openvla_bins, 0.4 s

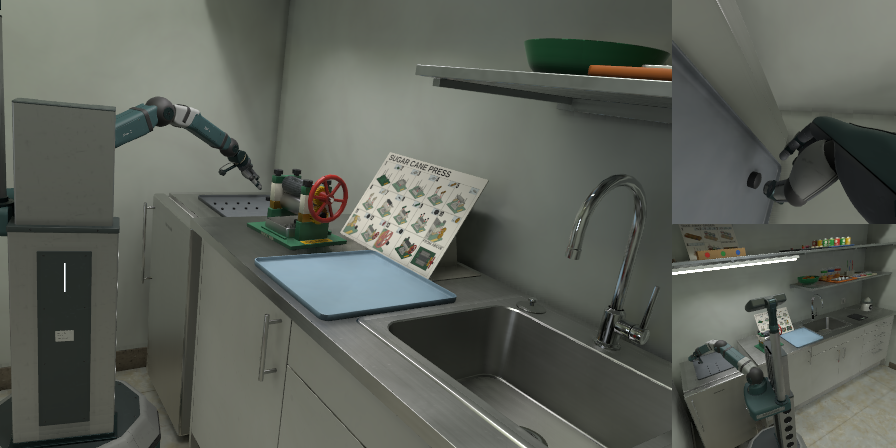R -321 -160 2304, 58 76 29, -14 -26 96, 22, tips 15 21 124, 15 72 125, 6 44 74. Base. Camera 1371, 12 -96 -25

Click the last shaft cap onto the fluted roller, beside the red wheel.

148 155 137 128 133 128 60 128 128 128 128 128 128 128 128 128 128 128 128
